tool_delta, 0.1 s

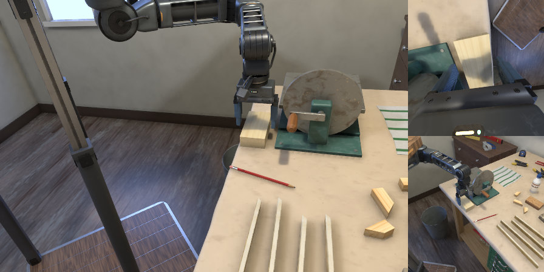R 98 496 764, -1 100 0, -95 -1 30, 88. Camera 548, -6 57 82, 99 11 0

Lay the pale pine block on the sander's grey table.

R499500518500500500500
